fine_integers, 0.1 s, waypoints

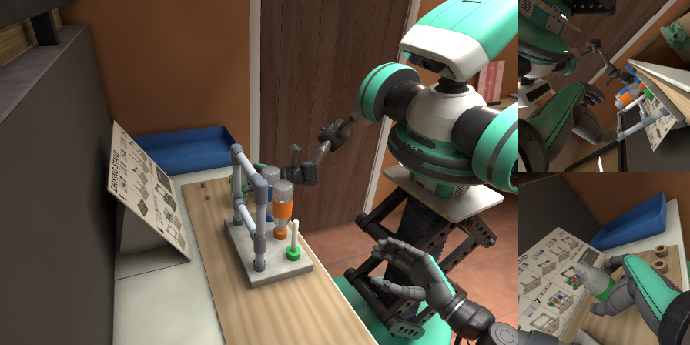R 536 -259 92, 96 11 -27, 12 -99 0, 69, tips 15 5 125, 24 88 125, 7 89 126, -10 41 66, -22 39 59. L 396 214 135, 74 -66 12, 66 75 1, 68, tips 14 -5 124, 21 -88 125, 4 -88 125, -13 -89 122, -27 -89 109. Camera 811 553 639, -33 -79 -51, -92 38 1
53555,-25880,9219,-24426,-1420,-18540,6854,1483,492,12470,2370,8825,12535,660,8867,12551,-1025,4054,6632,-2178,3917,5934,39628,21431,13466,5335,13718,-5821,6814,1449,-495,12435,2132,-8826,12513,429,-8792,12518,-1276,-8903,12193,-2729,-8875,10933

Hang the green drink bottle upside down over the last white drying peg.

53582,-25874,9341,-24431,-1424,-18534,4797,1486,1525,12471,2369,7614,12536,659,7659,12553,-1037,4071,6551,-2150,3911,5936,39612,21448,13439,5332,13782,-5765,6797,1453,-487,12435,2126,-8678,12504,433,-8718,12520,-1273,-8919,12193,-2764,-9056,10870
